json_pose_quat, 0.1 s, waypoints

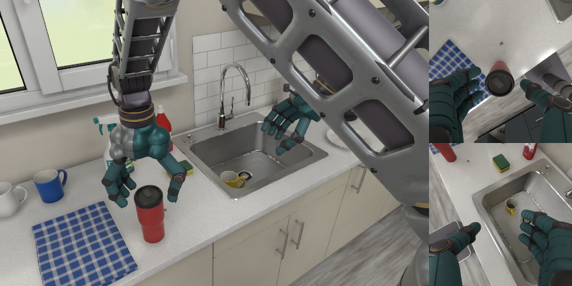R 768 -214 1066, 28 49 -82, 86 -51 -1, 107, tips 0 -68 232, 37 66 235, 0 67 235, -37 66 234. L 729 325 1089, 1 -1 -100, -64 -77 0, 111, tips 0 68 232, 37 -63 235, 0 -71 235, -37 -64 235. Camera 82 536 1672, 70 -47 -54, -56 -83 1
{"right": {"position": [0.768, -0.214, 1.066], "rotation": [0.152, -0.830, -0.471, -0.256], "gripper": 0.107, "thumb": [0.000, -0.068, 0.232], "index": [0.037, 0.066, 0.235], "middle": [0.000, 0.067, 0.235], "ring": [-0.037, 0.066, 0.234]}, "left": {"position": [0.729, 0.325, 1.089], "rotation": [0.001, 0.940, -0.341, 0.007], "gripper": 0.111, "thumb": [0.000, 0.068, 0.232], "index": [0.037, -0.063, 0.235], "middle": [0.000, -0.071, 0.235], "ring": [-0.037, -0.064, 0.235]}}

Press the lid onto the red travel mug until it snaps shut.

{"right": {"position": [0.768, -0.215, 1.066], "rotation": [0.146, -0.829, -0.475, -0.256], "thumb": [0.000, -0.069, 0.232], "index": [0.037, 0.066, 0.234]}, "left": {"position": [0.728, 0.325, 1.089], "rotation": [-0.002, 0.940, -0.341, 0.001], "gripper": 0.108, "index": [0.037, -0.065, 0.234], "middle": [0.000, -0.068, 0.235], "ring": [-0.037, -0.065, 0.235]}}
